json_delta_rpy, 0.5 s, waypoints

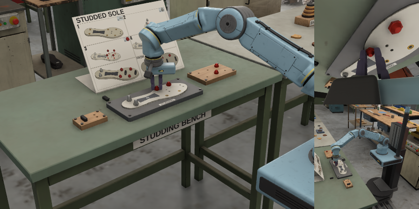R 725 155 919, 0 0 -100, -61 -79 0, 15. Base. Camera -480 1065 1608, 71 -54 -45, -62 -79 -3

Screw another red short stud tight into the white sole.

{"arm": {"position": {"x": 3.3, "y": -7.6, "z": -0.1}, "rotation": {"roll": -0.2, "pitch": -0.6, "yaw": -60.8}, "grip": 0.00}, "base": {"forward": 0.0, "left": 0.1, "turn_left": 0.0}}
